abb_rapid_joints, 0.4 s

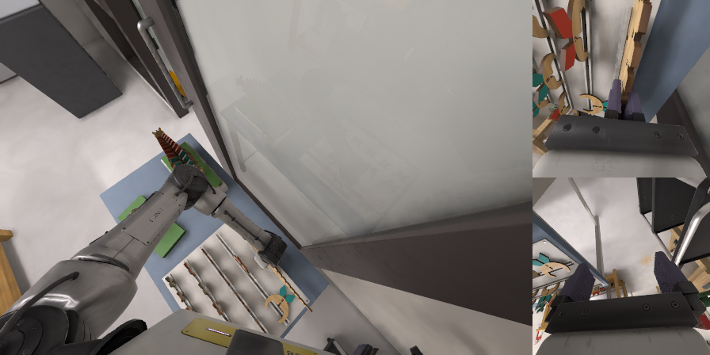R joints -66 21 19 133 -148 87 -139, -23 -370 184, -30 7 -95, -62 -77 14, 94. L joints 53 10 -122 103 53 -71 -14, 201 15 106, -16 11 -98, 82 -54 -19, 6. Torso joints 682. Camera 215 13 920, 36 9 -93, 24 -97 0
T_ROB_R: MoveAbsJ [-66.4,20.5,18.6,132.9,-148.5,87.3,-139.5], vmax, fine, tool0;
T_ROB_R: g_MoveTo 94.0;
T_ROB_L: MoveAbsJ [52.9,10.2,-121.8,103.2,53.4,-71.2,-13.9], vmax, fine, tool0;
T_ROB_L: g_MoveTo 5.9;
Set_torso [682.1];

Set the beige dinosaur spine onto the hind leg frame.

T_ROB_L: MoveAbsJ [55.8,11.8,-120.4,108.8,55.0,-74.1,-12.4], vmax, fine, tool0;
T_ROB_L: g_MoveTo 0.0;
